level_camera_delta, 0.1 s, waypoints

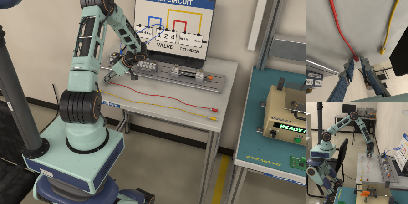R -246 884 1216, -65 72 26, -37 0 -93, 22. Camera 911, -1 65 76, 100 1 0

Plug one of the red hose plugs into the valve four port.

R501506499501500500500
